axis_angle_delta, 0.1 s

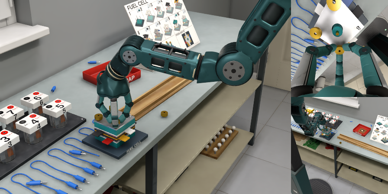R 518 154 104, -3 0 -100, -98 -18 3, 16, tips 0 -16 150, 15 8 151, -14 8 151. Base. Camera -174 933 744, 53 -70 -48, -80 -60 0

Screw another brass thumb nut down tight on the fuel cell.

position: 0.0 0.0 -0.3; rotation: 0.30 -0.93 -0.23 0.1; gripper: 4.8; thumb: 0.0 4.0 -3.2; index: -4.6 -2.7 -5.3; middle: 4.6 -2.7 -5.4
base: 0.0 0.0 0.0
